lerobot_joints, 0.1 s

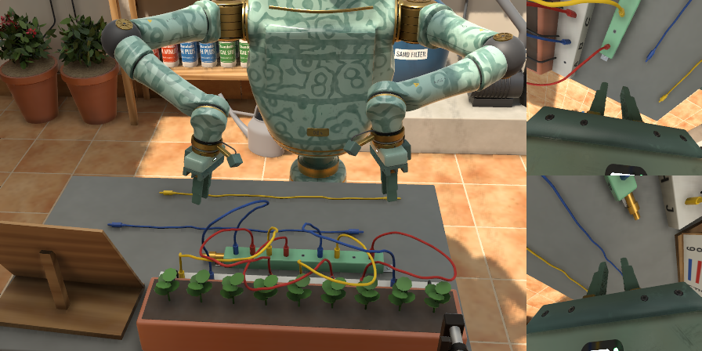R joints 109 47 -120 112 107 -89 21, 458 -265 122, 11 -17 -98, 94 -31 16, 24. L joints 103 34 -102 100 119 -102 23, 493 163 175, 9 10 -99, -96 -25 -11, 24. Torso joints 365. Base. Camera 1610 26 993, -81 -10 -57, -10 99 -3
{"right_j1.pos": 108.7, "right_j2.pos": 46.7, "right_j3.pos": -119.8, "right_j4.pos": 111.6, "right_j5.pos": 106.6, "right_j6.pos": -88.5, "right_j7.pos": 20.6, "right_grip.pos": 22, "left_j1.pos": 102.7, "left_j2.pos": 33.6, "left_j3.pos": -101.6, "left_j4.pos": 100.4, "left_j5.pos": 118.8, "left_j6.pos": -102.0, "left_j7.pos": 23.3, "left_grip.pos": 22, "t1.pos": 365.1, "forward.pos": 0.0, "left.pos": 0.0, "turn_left.pos": 0.0}

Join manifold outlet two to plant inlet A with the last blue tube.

{"right_j1.pos": 109.6, "right_j2.pos": 47.4, "right_j3.pos": -123.4, "right_j4.pos": 109.9, "right_j5.pos": 107.7, "right_j6.pos": -95.2, "right_j7.pos": 16.5, "right_grip.pos": 22, "left_j1.pos": 104.0, "left_j2.pos": 22.6, "left_j3.pos": -106.9, "left_j4.pos": 96.6, "left_j5.pos": 123.6, "left_j6.pos": -107.8, "left_j7.pos": 29.2, "left_grip.pos": 22, "t1.pos": 365.1, "forward.pos": 0.0, "left.pos": 0.1, "turn_left.pos": 0.0}
